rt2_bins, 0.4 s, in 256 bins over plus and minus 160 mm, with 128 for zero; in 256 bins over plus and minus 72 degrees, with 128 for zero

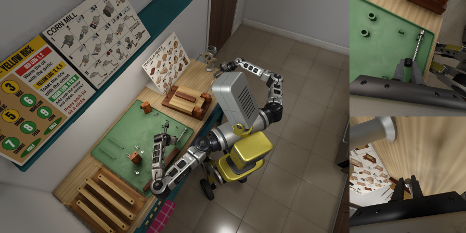R 598 -213 65, 33 67 -67, -56 -43 -71, 19. L 267 315 62, 22 -44 -87, -79 -61 11, 19. Base. Camera -257 428 1279, 48 -14 -87, -42 -90 -9

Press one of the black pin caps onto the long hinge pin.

0 128 128 128 128 128 128 255 156 61 131 99 128 136 255 128 128 128
